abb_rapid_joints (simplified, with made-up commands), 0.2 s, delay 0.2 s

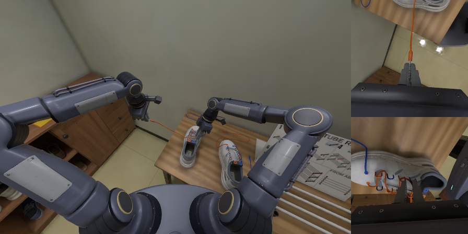R joints 31 47 48 97 -32 70 125, 426 -133 935, -28 33 -90, -95 0 30, 13. L joints 31 24 65 101 -42 75 -54, 435 147 1087, 15 -5 -99, -98 14 -16, 2. Torso joints 527. Base. Head 0 49. Camera 51 0 1538, 66 0 -75, 0 -100 0
T_ROB_R: MoveAbsJ [30.7,46.6,48.5,96.9,-31.6,70.0,124.8], v10, fine, tool0;
T_ROB_R: g_MoveTo 12.6;
T_ROB_L: MoveAbsJ [31.3,23.9,65.4,101.3,-42.2,75.0,-53.5], v10, fine, tool0;
T_ROB_L: g_MoveTo 1.9;
Set_torso [526.6];
Set_base [0.0,0.0,0.0];
Set_head [0.0,48.7];

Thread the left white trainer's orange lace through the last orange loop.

T_ROB_R: MoveAbsJ [31.6,44.7,51.2,93.3,-30.1,75.6,123.8], v150, fine, tool0;
T_ROB_L: MoveAbsJ [36.1,20.4,67.4,101.5,-40.3,73.7,-58.6], v100, fine, tool0;
T_ROB_L: g_MoveTo 0.0;
Set_base [-0.1,-0.1,0.0];
